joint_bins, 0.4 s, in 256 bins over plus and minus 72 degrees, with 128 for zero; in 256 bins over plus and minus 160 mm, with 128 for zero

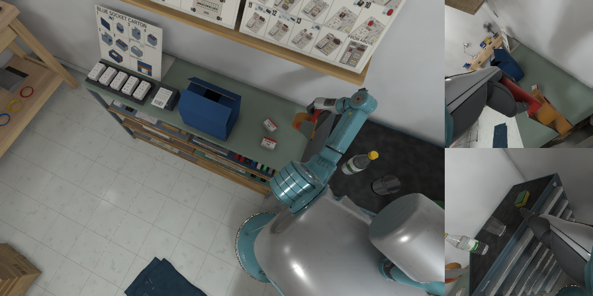R joints -45 27 -5 119 96 -14 15, 251 -170 1050, 34 92 -22, 84 -39 -36, 29, tips 56 104 74, 26 143 96, 5 154 102. L joints 34 -8 16 90 -59 -115 77, 436 384 1134, 4 2 -100, 42 -91 0, 16, tips 14 -30 124, 21 -61 125, 4 -61 126. Torso joints 549. Base. Camera -192 260 2072, 21 26 -94, 76 -65 -1

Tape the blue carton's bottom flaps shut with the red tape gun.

128 128 128 128 128 128 128 77 128 128 128 128 128 128 128 128 128 128 128 128 127 128 128 128 1 129 128 128 128 128 128 128 128 128 128 93 125 128
